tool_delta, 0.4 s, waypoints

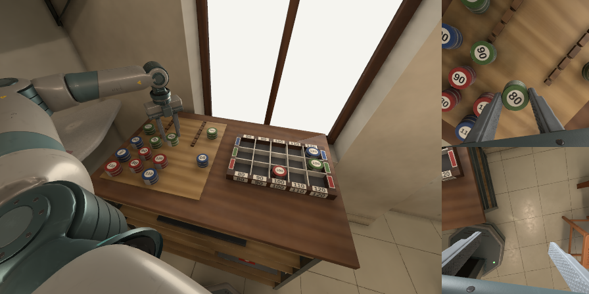R 518 296 69, 0 100 0, 82 0 -57, 128. L -213 475 568, 0 100 0, 84 0 54, 50. Base. Head 35 43. Camera 580, 0 69 72, 100 0 0

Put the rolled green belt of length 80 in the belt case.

R500501501500500500500 L430585491500500502492 B499500500
